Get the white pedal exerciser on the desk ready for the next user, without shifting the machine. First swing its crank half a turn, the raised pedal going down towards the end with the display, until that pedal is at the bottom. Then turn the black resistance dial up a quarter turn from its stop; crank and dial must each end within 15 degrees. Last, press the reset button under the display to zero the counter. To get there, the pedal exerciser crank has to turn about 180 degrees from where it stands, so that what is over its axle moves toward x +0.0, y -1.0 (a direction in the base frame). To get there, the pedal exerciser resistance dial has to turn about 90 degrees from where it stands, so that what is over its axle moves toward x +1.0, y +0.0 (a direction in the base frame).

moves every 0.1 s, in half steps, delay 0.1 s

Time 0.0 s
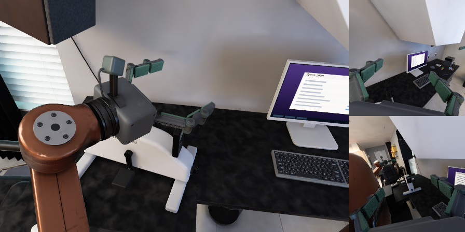C541 R662565322410510543543498590138e732631248 L507563353569512571568521430138e492604241

hold
L498502504
L488516515494496499500e494492499
L470542538488492496500e486480497
L447582565476484492500e475462495
L420632587464476492500e465446494
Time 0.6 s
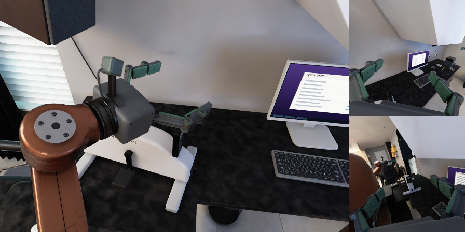C541 R662565322410510543543498590138e732631248 L505566356568513572570518431138e491604241

L396686593452468495500e459434495
L372742582442460502500e455422496
L351786553435454511500e455414496
L336812511430452521500e456408495
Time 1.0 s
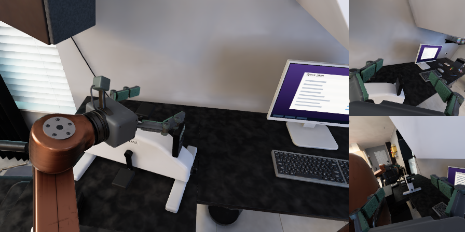C541 R662565322410510543543498590138e732631248 L493588368560525576578503438138e485595241

L326812462429452529500e458406498
L328788421433456536500e464412499
L340744396440464536500e471422500
L368686395452474533500e476436503
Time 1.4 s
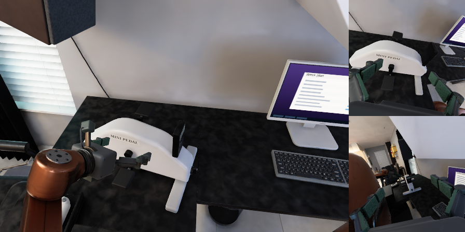C541 R662565322410510543543498590138e732631248 L466638366535560572592494460138e479583241

L405622416466482524500
L445568448
L474530474489494509500
hold
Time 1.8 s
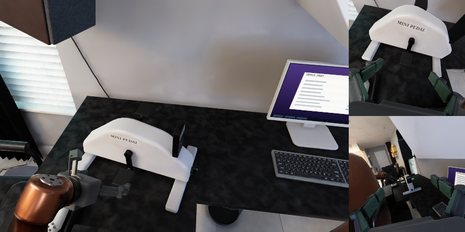C541 R662565322410510543543498590138e732631248 L452657354521575563595499470138e477576241

hold
hold
hold
L502508506498500501460
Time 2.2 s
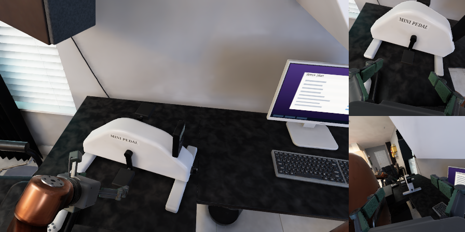C541 R662565322410510543543498590138e732631248 L451658354519576562596500470138e476575241

L505518516500500500460
L512542533500500500460
L519564547500500500460
L523580559500500500460
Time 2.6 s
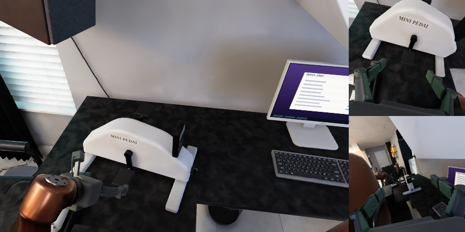C541 R662565322410510543543498590138e732631248 L452661356519576562595500470120e476576243

L525586565500500500467
L526588569
L524588568
L522582564
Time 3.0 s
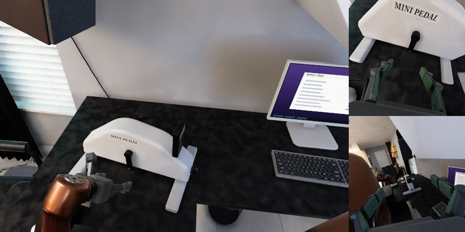C541 R662565322410510543543498590138e732631248 L455674366520576562595500470084e477586252

L521574558
L518558546
L512542533
hold
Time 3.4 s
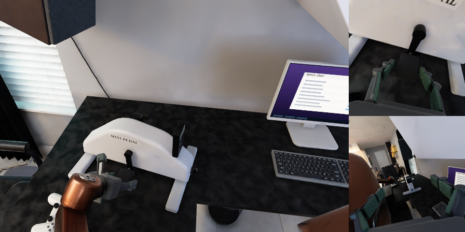C541 R662565322410510543543498590138e732631248 L458685374520576562595499470083e480596262

L504510509
hold
L501502502500498500465
hold
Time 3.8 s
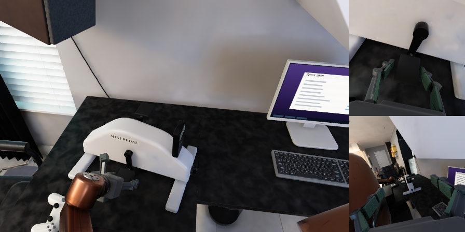C541 R662565322410510543543498590138e732631248 L459687376519576562595500470083e481598265

hold
hold
hold
hold
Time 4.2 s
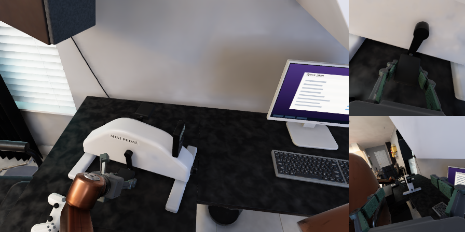C541 R662565322410510543543498590138e732631248 L459687376519576562596500471063e481598265

hold
hold
hold
hold
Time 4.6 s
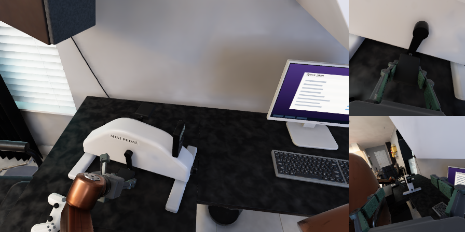C541 R662565322410510543543498590138e732631248 L459687376519576562596500471057e481598265

hold
hold
L489498502
L480496506
L458490513
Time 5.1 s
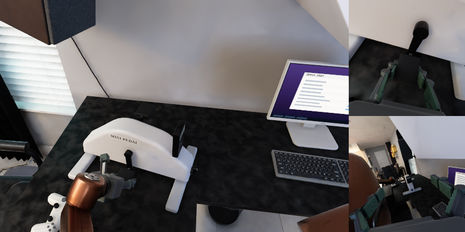C541 R662565322410510543543498590138e732631248 L459687376519576562596500471057e481598265

L440480517
L423462524
L416442525
L421418525
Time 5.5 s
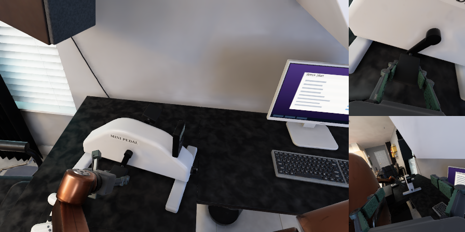C541 R662565323410510543543498590138e732631248 L452686378519576561596499471057e481598270

L435400521
L458388513
L482380505
L508382495
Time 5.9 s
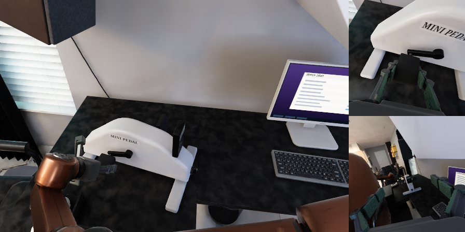C541 R662565323410510543543498590138e732631248 L441674381519577561596499471057e477592275

L530386488
L555398481500500500500
L572412475
L583432473
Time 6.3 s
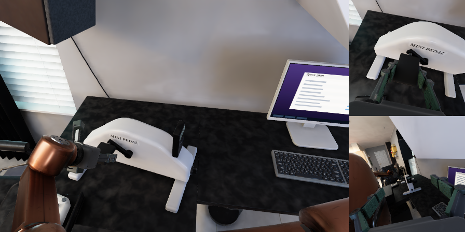C541 R662565323410510543543498590138e732631248 L445655380518577562596500471057e472579268

L583452473
L570470476
L553486483499500498526
hold
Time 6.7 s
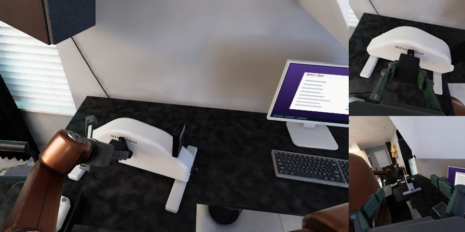C541 R662565323410510543543498590138e732631248 L456649377518577561596500471057e471569259

L517494494
hold
L505496497500500500500
hold
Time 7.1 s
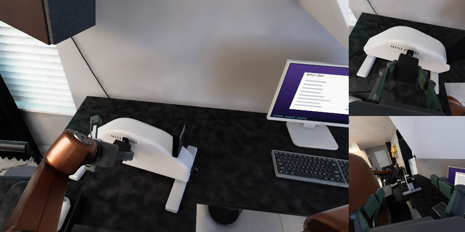C541 R662565322410510543543498590138e732631248 L459648376519577561596500471067e471568257

hold
hold
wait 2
L496488491
L493472481502500499500
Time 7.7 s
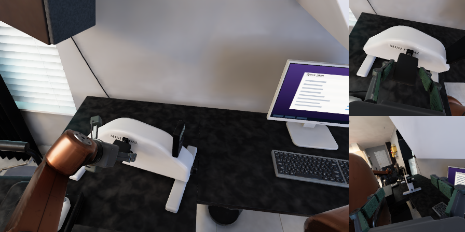C541 R662565322410510543543498590138e732631248 L459648376519577561596500471083e471568257

L483442470509498492500
L477418467519496481500
L476412477528492473500
L481420493533490467500
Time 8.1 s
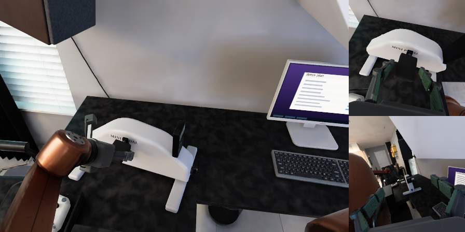C541 R662565323410510543543498590138e732631248 L458643373520575563596499471083e471567252

L492436505536484463500
L499448513537482462460
L509460513536476463460
L518466510534474464460
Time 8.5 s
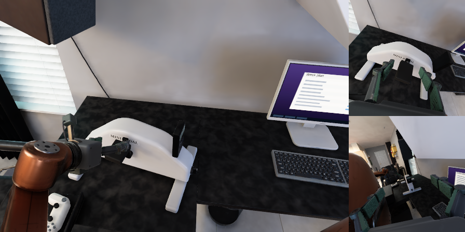C541 R662565323410510543543498590138e732631248 L455631372527558577596486477083e476577244

L529474505533468467500
L539480501532464468500
L551488494528460470460
L562494489525458472460
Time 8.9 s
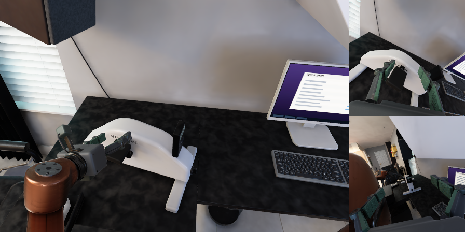C541 R662565322410510543543498590138e732631248 L459627373524539589595472487074e484590238

L574502481521454477460
L584508475516452480500
L594516468509448485500
L602520466505448490500
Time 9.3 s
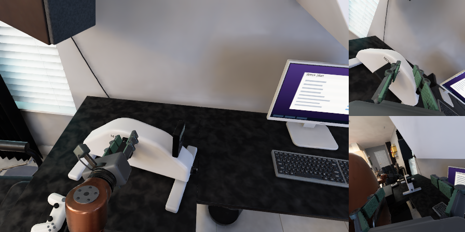C541 R662565322410510543543498590138e732631248 L469627371506527596591460505039e496601227

L609528466501446494500
L613534465498446497500e519492471
L615542464494446499500e512510497
L616550466489448502500e526546519
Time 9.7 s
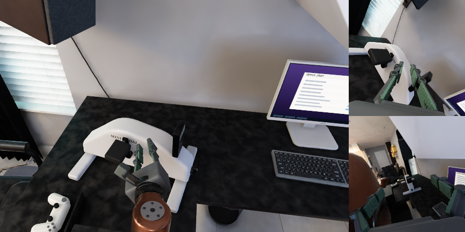C541 R662565322410510543543498590138e732631248 L484631367481525595585456529025e504601218

L615558469485448507500e551586539
L617564475482450509500
L618570481480452510500
L619574490478454514500
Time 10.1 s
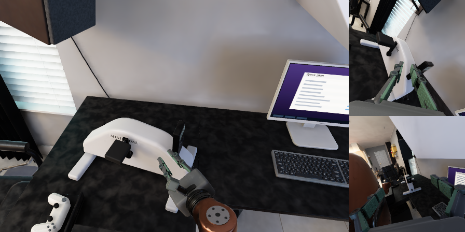C541 R662565322410510543543498590138e732631248 L502639362456529585575460553025e510610221

L619582500476454515500
L618586510476456518500
L616592521477458520500
L613594532476460522500
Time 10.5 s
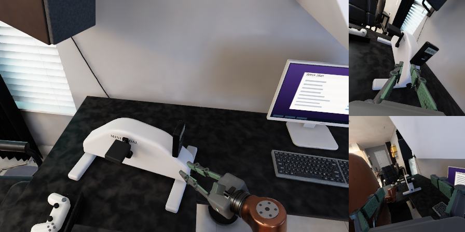C541 R662565322410510543543498590138e732631248 L519650361435533568562471573025e531631234

L606598546476462522500
L596600557477466524500
L578596566479472523500
L556588569482478521500
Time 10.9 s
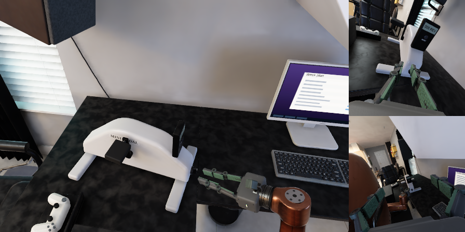C541 R663565322410510543543498590138e732631248 L535665366419531550548487587025e554643254

L531568559486484516500
L509548544
L498528527
hold
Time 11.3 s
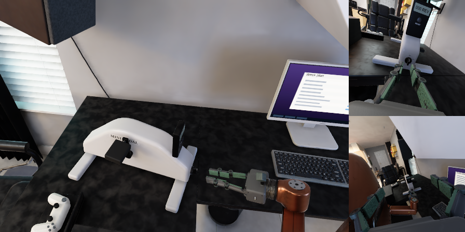C541 R663565323410510543543498590138e732631248 L541676375412526539540498592025e564645272

hold
hold
hold
hold
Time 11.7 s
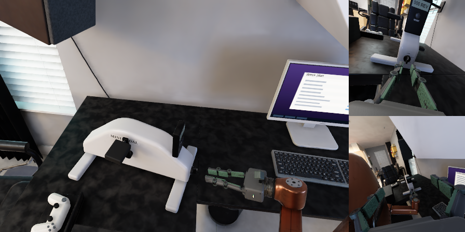C541 R663565322410510543543498590138e732631248 L541678377411526538539500592025e565645275

L489502502
L479502509
L464506514
L451508520
L447510522
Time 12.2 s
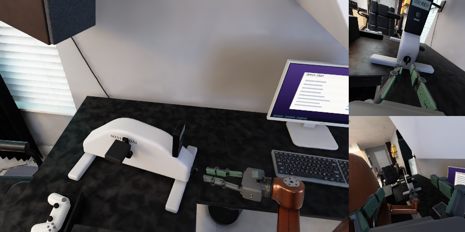C541 R663565322410510543543498590138e732631248 L539678378411526538539500592025e563645275

L449510521
L460510516
L472508511
hold
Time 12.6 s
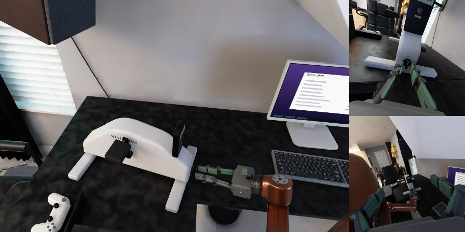C541 R662565322410510543543498590138e732631248 L531680381411526538539500592025e560645277

hold
L497500502
L497500502500500500475
hold
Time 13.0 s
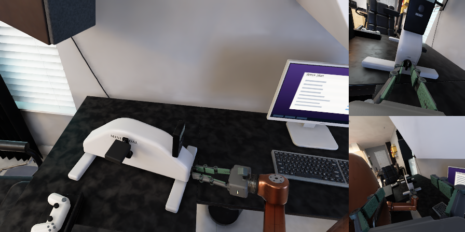C541 R663565322410510543543498590138e732631248 L530681382411526538539500592025e559645278

hold
L498500504
hold
hold
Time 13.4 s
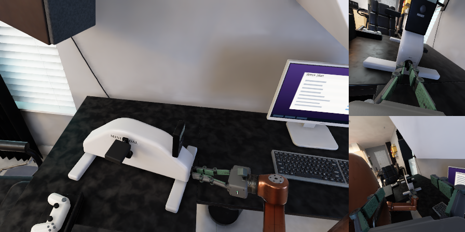C541 R662565322410510543543498590138e732631248 L529681381411526537538500593017e559645278

hold
hold
hold
hold
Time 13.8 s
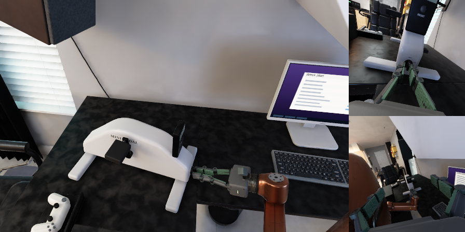C541 R663565322410510543543498590138e732631248 L529681382410526536537499593008e560645278

hold
L498500501474512512500
L498500501446520523500
L498500501410530537500
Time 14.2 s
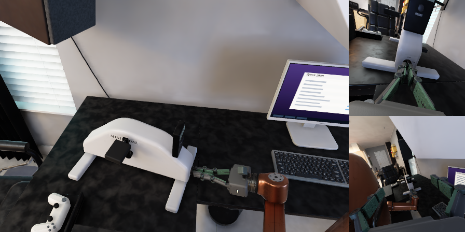C541 R663565322410510543543498590138e732631248 L529681382410526536538504592007e559645279

L498500501386538548500
L498500501369544556500
L499500503361546558500
L499500503360548557500
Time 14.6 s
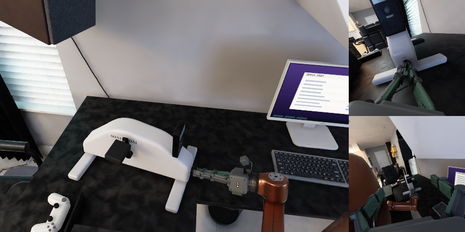C541 R662565322410510543543498590138e732631248 L529681382410526535544552574008e557645280

L500500504365544553500
L502500503389538543500
L502502503418530531500
L502502503446524520500
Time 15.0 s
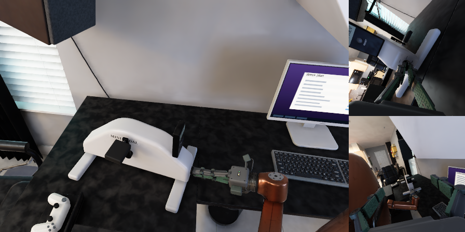C541 R663565322410510543543498590138e732631248 L529680382409525534529595509009e554645282

L502504503466518510515
L500504504481514503500
hold
hold
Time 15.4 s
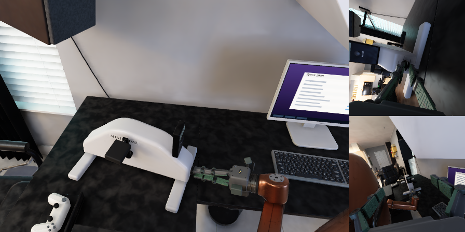C541 R663565322410510543543498590138e732631248 L529681382410525536523597489017e552644282

hold
L498502504
hold
hold
hold
